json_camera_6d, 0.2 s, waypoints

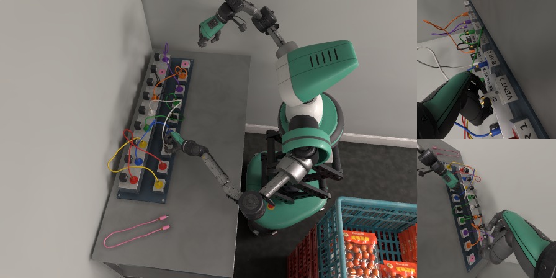R -1 -415 1455, -11 31 94, -86 45 -25, 11, tips 17 28 106, 17 66 108, 7 44 74, -10 40 66, -21 39 59. L -213 33 1556, -88 34 34, 14 86 -49, 2, tips 18 -34 106, 18 -58 108, 7 -46 62, -10 -43 56, -22 -42 51. Base. Camera 1412, -2 -52 -86
{"right": {"position": [-0.001, -0.415, 1.455], "rotation": [0.502, 0.837, -0.217, -0.857, 0.449, -0.253], "gripper": 0.011, "thumb": [0.017, 0.028, 0.106], "index": [0.017, 0.066, 0.108], "middle": [0.007, 0.044, 0.074], "ring": [-0.010, 0.040, 0.066], "little": [-0.021, 0.039, 0.059]}, "left": {"position": [-0.213, 0.033, 1.556], "rotation": [0.461, 0.383, 0.800, 0.138, 0.860, -0.492], "gripper": 0.002, "thumb": [0.018, -0.034, 0.106], "index": [0.018, -0.058, 0.108], "middle": [0.007, -0.046, 0.062], "ring": [-0.010, -0.043, 0.056], "little": [-0.022, -0.042, 0.051]}, "base": [0.000, 0.000, 0.000]}

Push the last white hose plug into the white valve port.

{"right": {"position": [-0.001, -0.415, 1.455], "rotation": [0.502, 0.837, -0.217, -0.857, 0.449, -0.252], "gripper": 0.011, "thumb": [0.017, 0.028, 0.106], "index": [0.017, 0.066, 0.108], "middle": [0.007, 0.044, 0.074], "ring": [-0.010, 0.040, 0.066], "little": [-0.022, 0.039, 0.060]}, "left": {"position": [-0.211, 0.037, 1.561], "rotation": [0.462, 0.367, 0.807, 0.139, 0.869, -0.475], "gripper": 0.000, "thumb": [0.021, -0.051, 0.096], "index": [0.022, -0.041, 0.097], "middle": [0.007, -0.046, 0.062], "ring": [-0.010, -0.043, 0.056], "little": [-0.022, -0.042, 0.050]}, "base": [0.000, 0.000, 0.000]}
